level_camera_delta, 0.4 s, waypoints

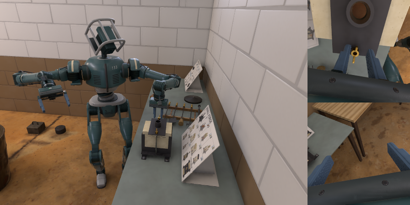R -496 477 902, 49 54 -68, -81 0 -59, 110. L 43 622 1074, -1 100 1, -98 -1 21, 32. Base. Camera 826, 1 44 90, 100 -2 0

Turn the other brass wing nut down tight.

R500500500 L476499496 B500500500
